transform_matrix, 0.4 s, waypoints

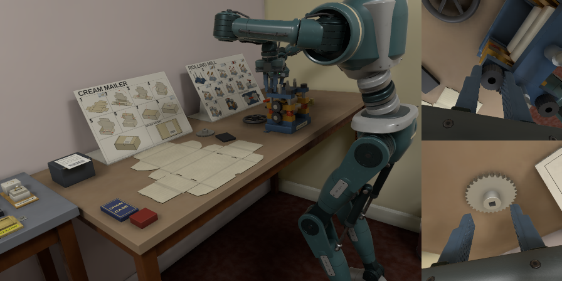R 638 -393 74, 35 -22 -91, 53 85 0, 46. L 368 60 179, 0 0 -100, -95 -31 0, 25. Base. Camera -399 1211 471, 67 -66 -34, -73 -68 -10
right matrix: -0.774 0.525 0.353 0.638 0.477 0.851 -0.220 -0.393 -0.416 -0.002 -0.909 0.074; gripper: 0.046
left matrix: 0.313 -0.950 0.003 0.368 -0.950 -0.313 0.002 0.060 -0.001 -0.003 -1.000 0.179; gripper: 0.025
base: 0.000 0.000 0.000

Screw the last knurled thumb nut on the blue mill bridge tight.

right matrix: -0.772 0.533 0.346 0.637 0.485 0.846 -0.222 -0.393 -0.411 -0.003 -0.912 0.075
left matrix: 0.933 -0.361 0.002 0.367 -0.361 -0.933 -0.005 0.061 0.004 0.004 -1.000 0.179; gripper: 0.040
